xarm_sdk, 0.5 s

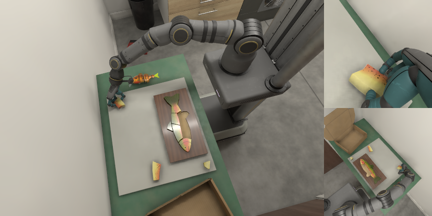R 657 -9 22, -10 24 -97, 88 48 3, 22, tips 14 16 91, 14 63 92, 5 38 53. Base. Camera 475 432 838, -3 -39 -92, -97 24 -7
arm.set_servo_cartesian([657.0, -9.1, 22.4, 178.4, -15.0, 119.1])
arm.set_gripper_position(234)
arm.move_thumb(13.8, 15.8, 91.1)
arm.move_index(13.5, 63.3, 91.7)
arm.move_middle(5.4, 37.7, 52.9)
base.move(0.0, 0.0, 0.0)

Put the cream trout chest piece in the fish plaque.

arm.set_servo_cartesian([609.9, 31.7, 58.1, 178.3, -14.9, 113.3])
arm.set_gripper_position(74)
arm.move_thumb(14.1, 22.8, 89.4)
arm.move_index(14.6, 55.8, 89.3)
arm.move_middle(5.4, 37.2, 53.3)
